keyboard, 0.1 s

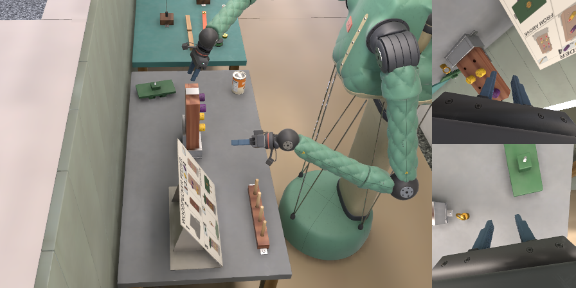R -57 1383 1786, -35 93 -11, -30 0 95, 46. L 133 1342 1307, -97 21 9, -22 -72 -66, 32. Camera 1527, 3 72 69, 100 -4 0

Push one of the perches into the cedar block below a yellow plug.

L> d8 f6 s14 i2 q2 l3
